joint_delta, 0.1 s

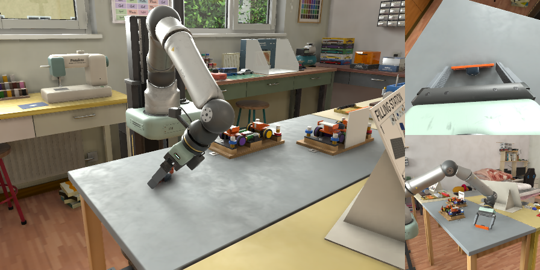R joints 28 57 19 76 -41 86 -25, 516 -256 19, -56 -31 -77, -48 88 0, 110. Torso joints 464. Camera 1189 -623 373, -77 56 -31, 58 81 0

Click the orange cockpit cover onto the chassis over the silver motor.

R500500500499500500500460
